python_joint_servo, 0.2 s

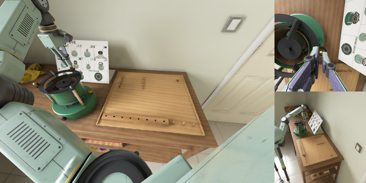R joints -39 111 74 60 78 114 97, 814 70 241, 0 0 -100, 83 -55 0, 6. Torso joints 605. Base. Head -28 46. Camera 227 -38 506, 61 -33 -72, -47 -88 0
arm.servo_j([-0.683, 1.945, 1.292, 1.042, 1.366, 1.983, 1.700])
arm.gripper.move(0.006)
torso.move(0.605)
base.move(0.000, 0.000, 0.000)
head.move(-0.488, 0.804)

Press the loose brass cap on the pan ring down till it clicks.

arm.servo_j([-0.684, 1.943, 1.293, 1.044, 1.367, 1.982, 1.700])
arm.gripper.move(0.000)
